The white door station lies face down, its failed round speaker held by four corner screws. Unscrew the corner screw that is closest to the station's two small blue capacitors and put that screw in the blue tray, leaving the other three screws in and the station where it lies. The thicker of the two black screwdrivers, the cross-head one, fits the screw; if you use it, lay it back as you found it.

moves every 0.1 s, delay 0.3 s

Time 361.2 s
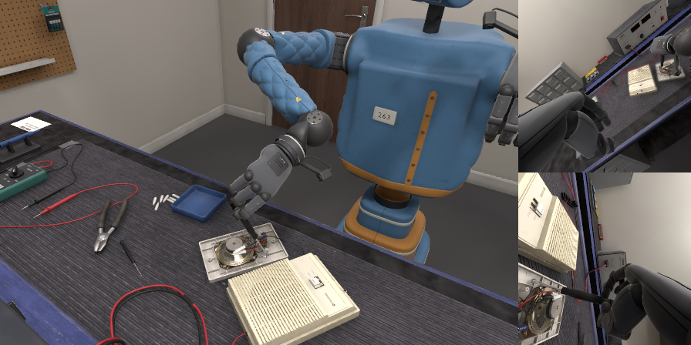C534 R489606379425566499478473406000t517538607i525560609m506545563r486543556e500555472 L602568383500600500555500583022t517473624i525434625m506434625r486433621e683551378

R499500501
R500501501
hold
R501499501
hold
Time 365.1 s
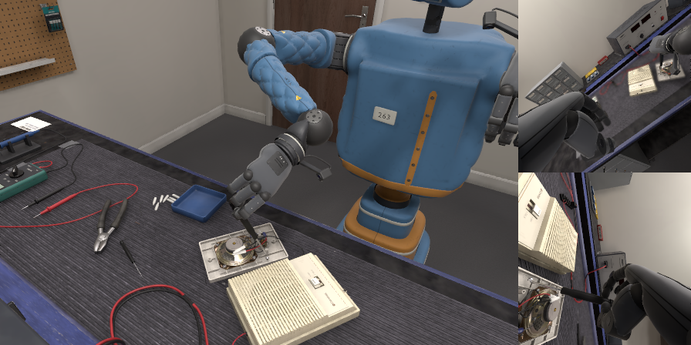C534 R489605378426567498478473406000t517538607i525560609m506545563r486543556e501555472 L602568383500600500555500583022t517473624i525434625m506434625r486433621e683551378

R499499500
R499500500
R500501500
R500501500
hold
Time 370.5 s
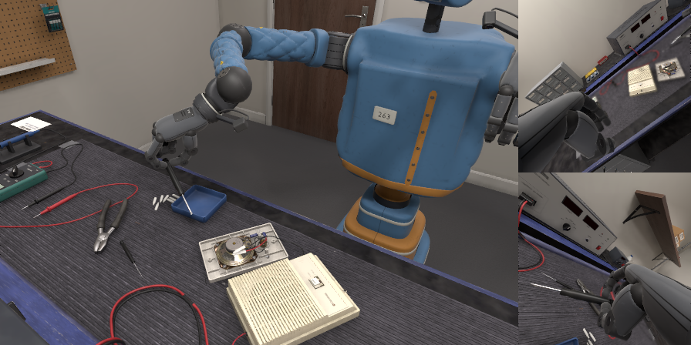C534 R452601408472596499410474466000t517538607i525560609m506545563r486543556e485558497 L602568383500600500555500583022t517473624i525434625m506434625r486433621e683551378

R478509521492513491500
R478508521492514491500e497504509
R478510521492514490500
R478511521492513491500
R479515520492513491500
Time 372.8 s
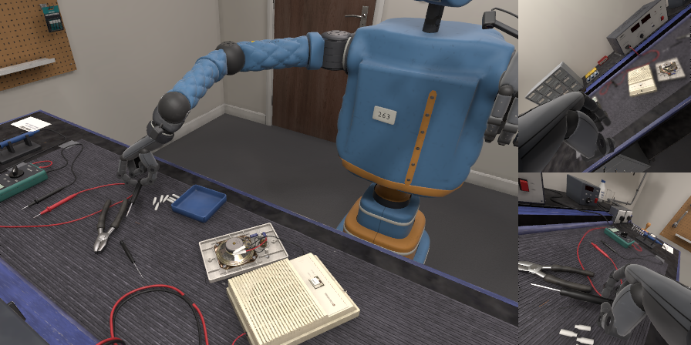C534 R427629430503596474403508521000t517538607i525560609m506545563r486543556e481572511 L602568383500600500555500583022t517473624i525434625m506434625r486433621e683551378

R501510501
R501508501
R501505501
R502504501
R502503501
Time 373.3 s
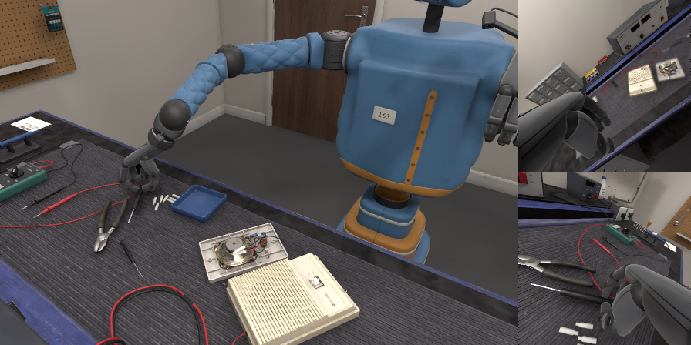C534 R427635430503597474403509521000t517538607i525560609m506545563r486543556e481574510 L602568383500600500555500583022t517473624i525434625m506434625r486433621e683551378

R501501501
hold
hold
Rt502504498i500495497
Rt501501499i500498499
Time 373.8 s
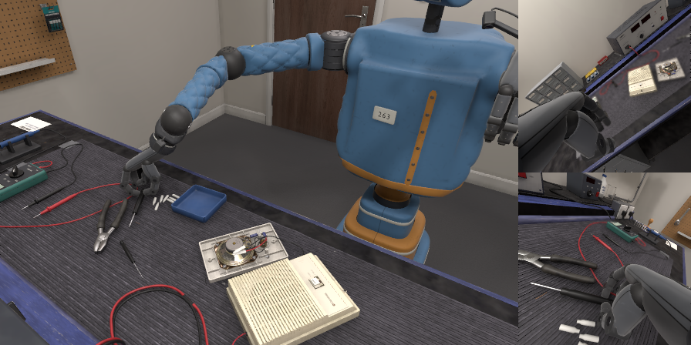C534 R427637430503596474403508521000t517538607i525559609m506545563r486543556e481576510 L602568383500600500555500583022t517473624i525434625m506434625r486433621e683551378

Rt500499500i500501500
Rt500499500i500502500
Rt500498500i500503500
Rt500497500i500503500
Rt500496500i500503500
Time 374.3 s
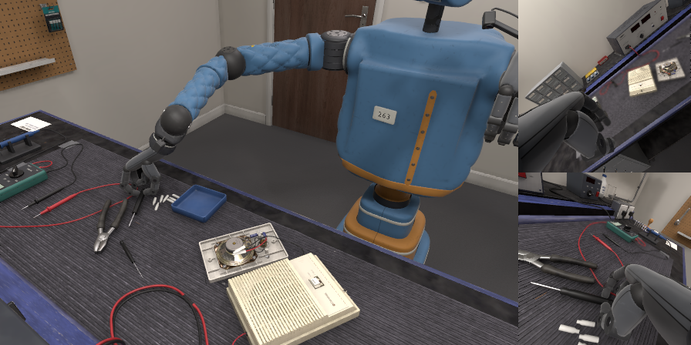C534 R427637430503596474403508521000t517537607i525560608m506545563r486543556e481576510 L602568383500600500555500583022t517473624i525434625m506434625r486433621e683551378

Ri500501500m500500501r500500501
Rt500496500m500499505r500498505
Rm500498507r500497506
Rt500498501m500499507r500498507
Rm500500506r500500506
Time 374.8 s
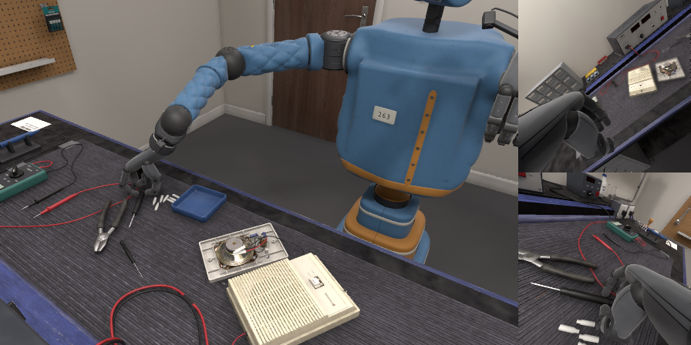C534 R427638430503596474403508521005t517533607i525563608m506545564r486543556e481576510 L602568383500600500555500583022t517473624i525434625m506434625r486433621e683551378

Rm500501504r500500504
R501497501
R501489501r500500501
R502479500m500500501r500500501
R507471497501499500500
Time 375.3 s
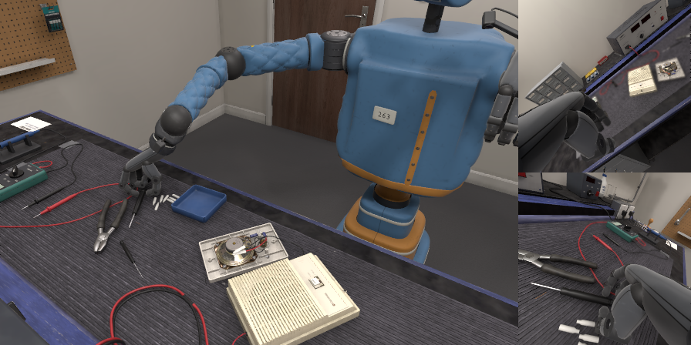C534 R427638430503596474403508521007t517530608i525563608m506544574r487540566e481576510 L602568383500600500555500583022t517473624i525434625m506434625r486433621e683551378

R513468492501498500500
R526473482502496501500e502487488
R537481474503494501500e504487481
R542486471504493501500
R543488471504493501500
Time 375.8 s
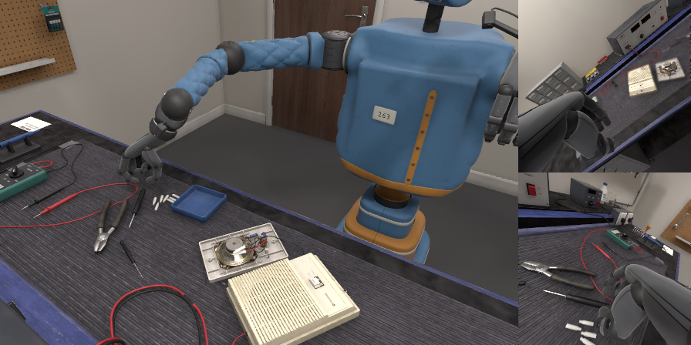C534 R431625427503597475402508519007t517530608i525563608m506544575r487540567e481572510 L602568383500600500555500583022t517473624i525434625m506434625r486433621e683551378

R543489471504493501500
R543488471504493501500
R543488470504493502500e513492468
R543489471504493502500e515491467
R543491471504493501500e517495467
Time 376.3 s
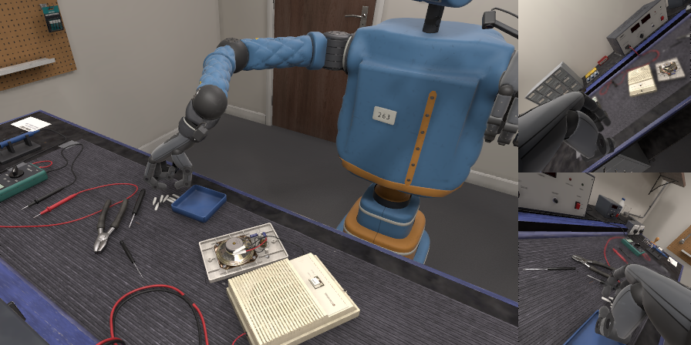C534 R453619411504598482400505507007t517530608i525563608m506544575r487540567e483567499 L602568383500600500555500583022t517473624i525434625m506434625r486433621e683551378

R543493471504493501500e520496465
R543499471504493501500
R543503471504493501500
R543507471504493501500
R542507471503493502500
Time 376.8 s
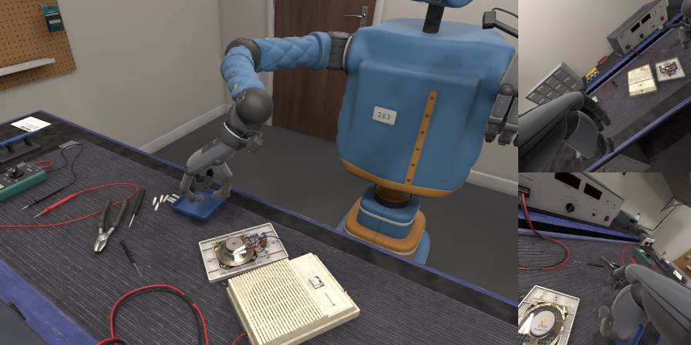C534 R477615395502600491400502494007t517530608i525563608m506544575r487540567e491563482 L602568383500600500555500583022t517473624i525434625m506434625r486433621e683551378

R541508473503493502500e532504468
R538509476503493501500e532504471
R527513482502495501500
R516519490501497500500
R507519497
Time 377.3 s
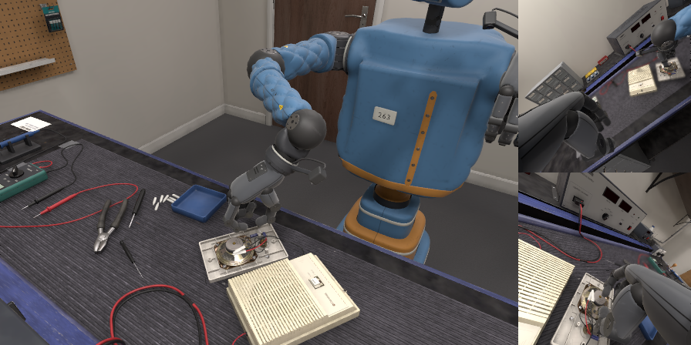C534 R497619380501600498402500482007t517530608i525563608m506544575r487540567e506565464 L602568383500600500555500583022t517473624i525434625m506434625r486433621e683551378

R502516501
R500508502
hold
hold
hold
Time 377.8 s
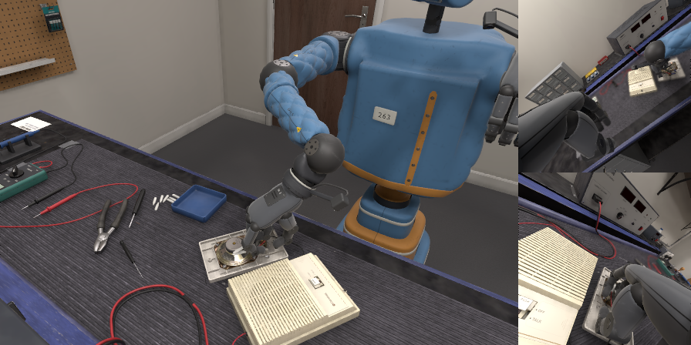C534 R506629374501600500403501477007t517530608i525563608m506544575r487540567e514570458 L602568383500600500555500583022t517473624i525434625m506434625r486433621e683551378

hold
R499499502
R498499503
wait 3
R500501502500498500500t500504500i500496501
R500503502500497500500t500502499i500498500
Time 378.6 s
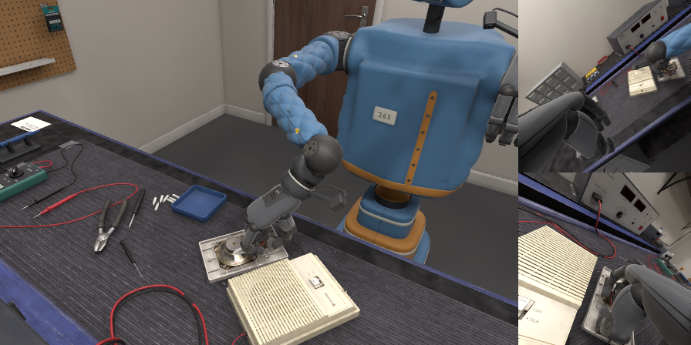C534 R505629375500600500403500477007t517530608i525563608m506544575r487540567e513571458 L602568382500600500555500583022t517473624i525434625m506434625r486433621e683551378

R500505502500498500500t501508497i499493497m500500498r500500498
R500505502t500499500i500499500m500501500r500500501
R500505502t501504498i500494498m500500499r500500499
R499504502t499498501i500501501m500500501r500500501
R500503501t500502499i500497499m500499500r500500499
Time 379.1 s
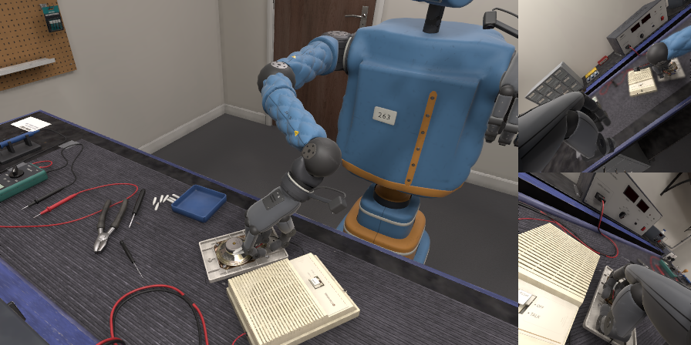C534 R505631375500600500403501474002t517534607i525560608m506544574r487540566e512572458 L602568383500600500555500583022t517473624i525434625m506434625r486433621e683551378

R500501501t499498502i500503502m500500501r500500501
Rt500499501
R500499502
hold
hold
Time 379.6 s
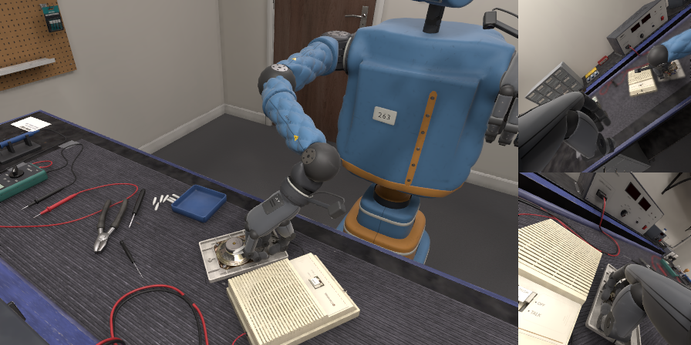C534 R505633375500600500403501474000t517535607i525557608m506544575r487540566e513573458 L602568383500600500555500583022t517473624i525434625m506434625r486433621e683551378

R500500502
R500501502
R500501501
R500500501
hold
hold
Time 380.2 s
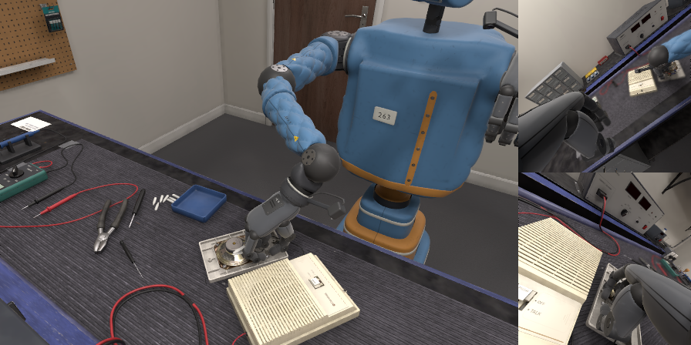C534 R505634375500600500403501474001t517534607i525559609m506544575r487540567e513574458 L602568383500600500555500583022t517473624i525434625m506434625r486433621e683551378

hold
hold
R501500501
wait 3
R500499502502499502500
R500498502505499503500
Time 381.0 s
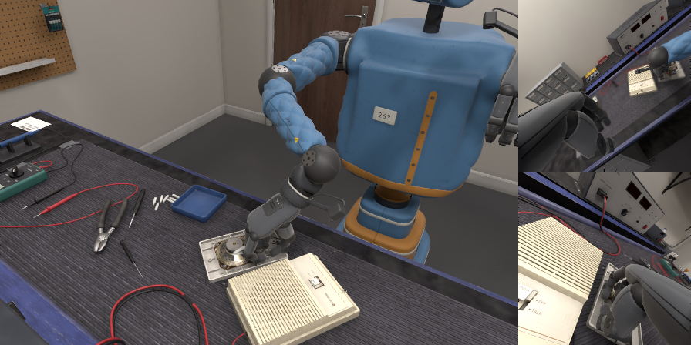C534 R505634375500600500403500474001t517534607i525559609m506544575r487540567e513574458 L602568383500600500555500583022t517473624i525434625m506434625r486433621e683551378

R501498501507500504500
R500498501507501505500
R500498501507500505500
R500497502507500505500
R501498502506500504500
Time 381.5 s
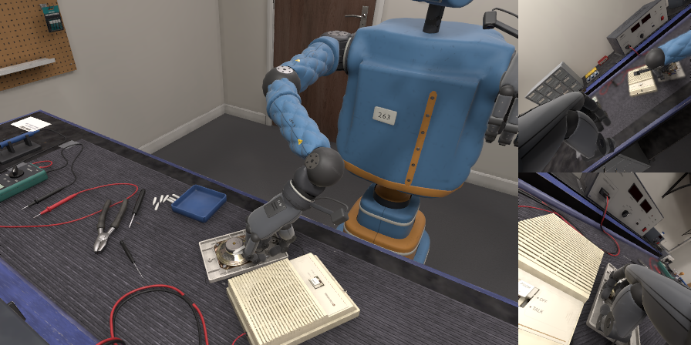C534 R505634375497600505404499473001t517534607i525559609m506544575r487540567e516574456 L602568383500600500555500583022t517473624i525434625m506434625r486433621e683551378

R501499502504500503500
R500499502502500502500e509508496
R499499502e505508498
R499500502
hold
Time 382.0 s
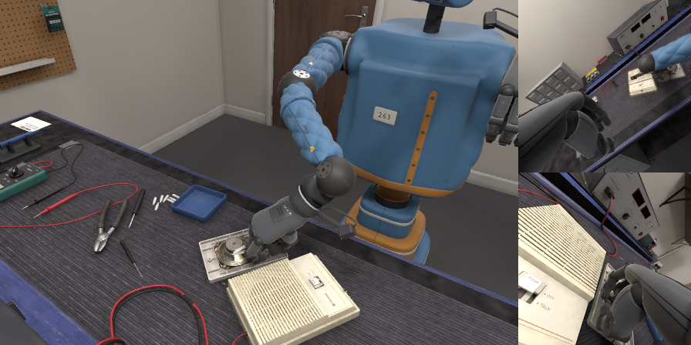C534 R505634375489598519404494473001t517534607i525559609m506544575r487540567e525575451 L602568382500600500555500583022t517473624i525434625m506434625r486433621e683551378

hold
R500499502500500499500t500499500
R500498502501501498500
R500498503502501497500e507506497
R500499503502501496500
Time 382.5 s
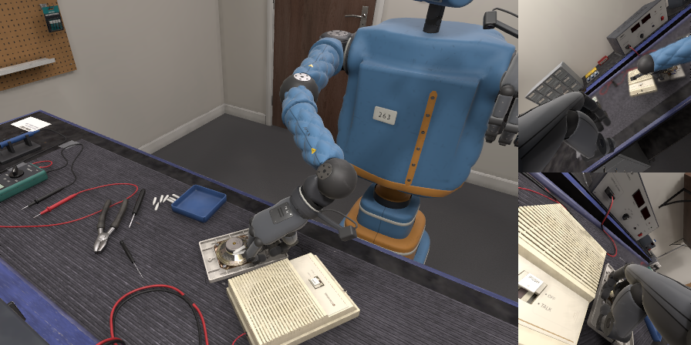C534 R505634375488597519404493473001t517534607i525559609m506544575r487540567e525576451 L602568383500600500555500583022t517473624i525434625m506434625r486433621e683551378

R500500503502501497500
R500500502
hold
hold
hold
